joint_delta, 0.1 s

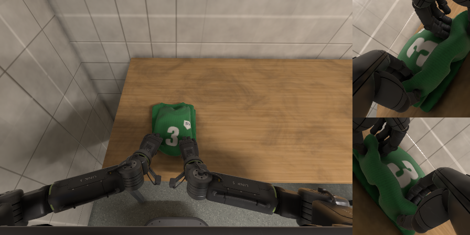R joints 20 31 -78 113 -35 -70 76, 405 -30 853, 43 0 -90, 88 23 42, 25, tips 13 21 105, 17 58 106, 3 59 106, -11 60 102, -23 61 92. L joints 19 42 -72 117 -29 -55 66, 419 78 855, 42 0 -91, -83 41 -39, 9, tips 14 -34 101, 18 -54 104, 3 -57 104, -11 -55 102, -23 -56 92. Torso joints 815. Base. Head 0 55. Camera 124 0 1474, 57 0 -82, 0 -100 0

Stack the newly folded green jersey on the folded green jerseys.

R501498501494495504503498t499501500i500499500m500498500r500497500l500498500 L502498501495498504501510t499511503i500497501m500501501r500498500l500497500 B500500500
